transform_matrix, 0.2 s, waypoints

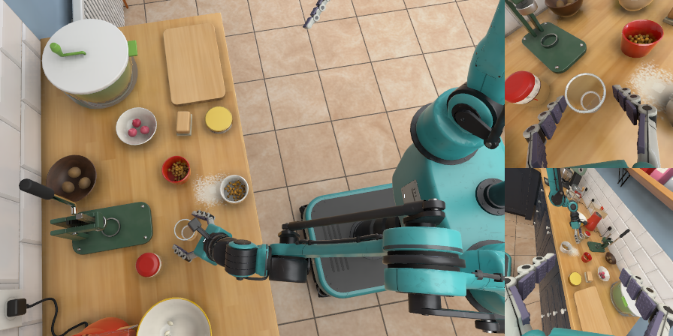R 409 -454 363, 61 67 -43, 79 -47 40, 116. L 721 -70 30, 53 -41 -74, -61 -79 0, 90. Camera 568 79 1015, -5 -29 -96, -98 17 0
right matrix: -0.070 0.787 0.612 0.409 0.583 -0.466 0.666 -0.454 0.809 0.404 -0.427 0.363; gripper: 0.116
left matrix: 0.585 -0.613 0.532 0.721 -0.454 -0.790 -0.412 -0.070 0.672 -0.001 -0.740 0.030; gripper: 0.090

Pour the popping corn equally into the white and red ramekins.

right matrix: -0.071 0.787 0.613 0.409 0.584 -0.465 0.665 -0.454 0.809 0.405 -0.427 0.363
left matrix: 0.585 -0.613 0.531 0.721 -0.454 -0.790 -0.413 -0.070 0.672 0.001 -0.740 0.030
